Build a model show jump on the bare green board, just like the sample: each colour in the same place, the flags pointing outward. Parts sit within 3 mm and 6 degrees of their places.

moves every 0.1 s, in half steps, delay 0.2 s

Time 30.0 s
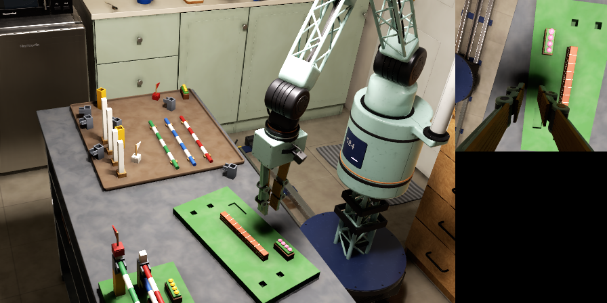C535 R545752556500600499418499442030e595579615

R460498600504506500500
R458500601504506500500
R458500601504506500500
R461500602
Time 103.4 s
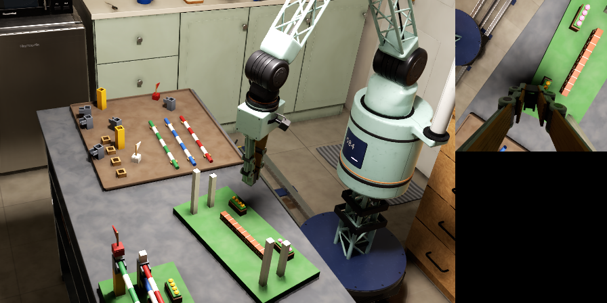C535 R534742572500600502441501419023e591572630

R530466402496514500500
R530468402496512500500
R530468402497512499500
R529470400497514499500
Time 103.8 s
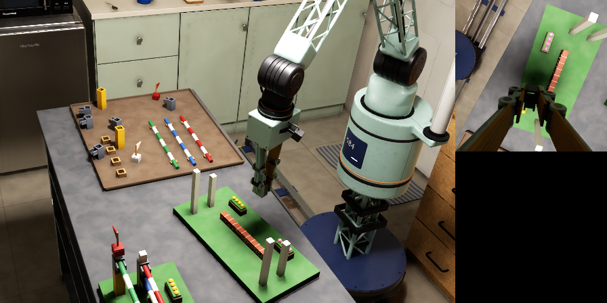C535 R540734550500600501433501426023e597574621

R529474400497514499500
R530476402496514500500
R527482407496512500500
R526488414496510500500
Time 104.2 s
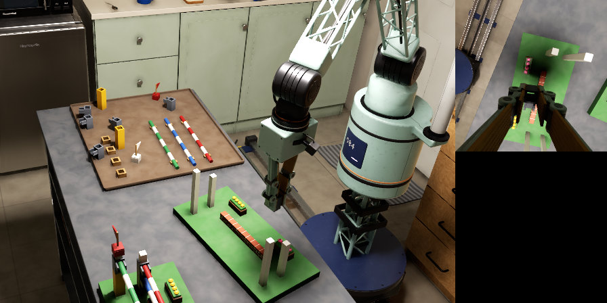C535 R548727525500600502424501435023e603580608

R522498425497508499500
R517508439
R510520461
R505528481
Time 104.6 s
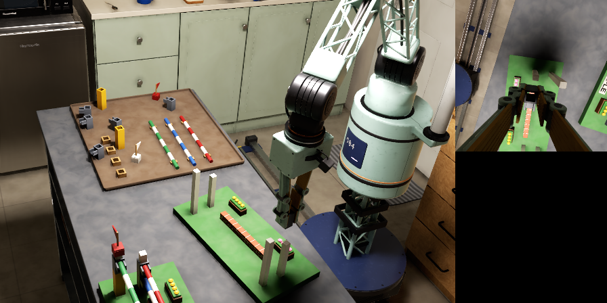C535 R553725510500600502421501439023e604585600

R501526493
R499520498
R498512501498502501500
hold
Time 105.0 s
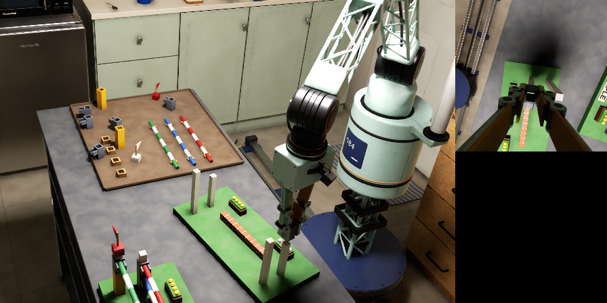C535 R554730506500600501421501439023e604589596

hold
hold
hold
R503504501
R503510501
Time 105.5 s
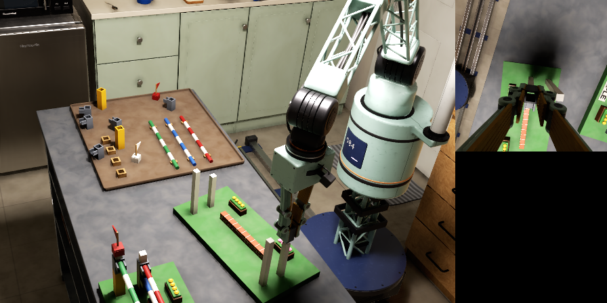C535 R553731506500600500420500440023e604590596

R501512502
R501510502
R500510500
R500510500
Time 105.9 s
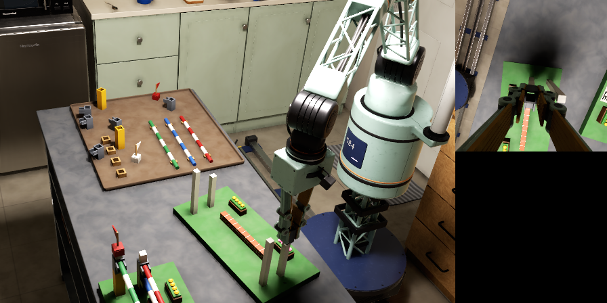C535 R554734506500600500420500440023e604590595

R500510500
R500508500
R500508500
R500508500
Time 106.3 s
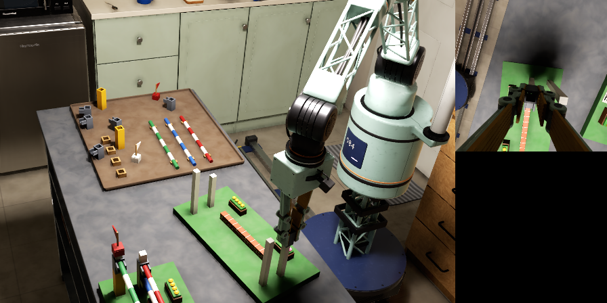C535 R554736506500600500420500440023e603591595

R500504500
hold
hold
R500516500
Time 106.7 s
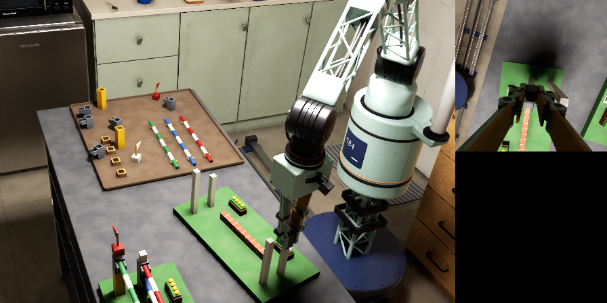C535 R554737506500600500420500440023e603591594

R500534500
R500556500
R500566500
R500572500
